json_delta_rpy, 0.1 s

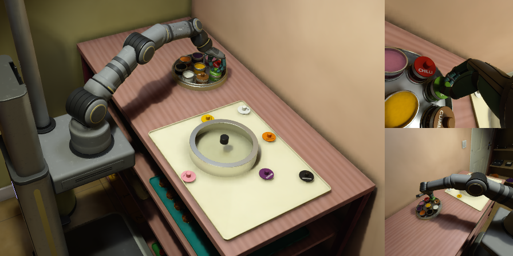R 659 165 61, 0 0 -100, 81 -59 0, 9, tips 13 28 104, 18 50 105, 4 50 105. Base. Camera -244 -1098 1141, 40 62 -67, 86 -50 5

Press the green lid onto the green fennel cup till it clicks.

{"arm": {"position": {"x": -0.2, "y": 0.3, "z": 0.5}, "grip": 0.00, "thumb": {"thumb_x": 0.1, "thumb_y": -1.2, "thumb_z": 0.6}}}
